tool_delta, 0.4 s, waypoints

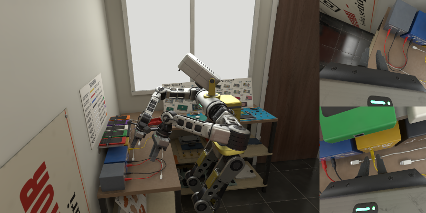R -215 672 1131, -48 88 -4, -8 0 100, 21. L -65 534 779, -42 90 -9, -22 0 97, 21. Base. Camera 740, -2 34 94, 100 6 0

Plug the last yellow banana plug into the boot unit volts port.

R452506454524496454500 L500500500 B500500500
